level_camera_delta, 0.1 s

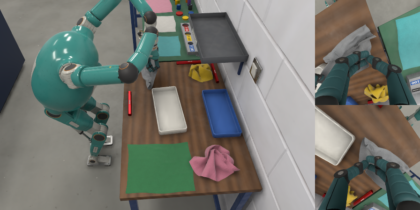R -38 924 1129, 0 100 -1, -75 0 66, 0, tips 0 -6 144, 12 5 145, -12 7 146. L -47 922 1291, 0 100 0, 41 0 91, 0, tips 0 7 144, 12 -5 145, -12 -6 145. Base. Camera 1045, -1 74 68, 100 1 0

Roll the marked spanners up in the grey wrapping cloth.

R500500500500500500501t500502499i500499500m500498499 L500500500500500500501t500498499i500501500m500502499
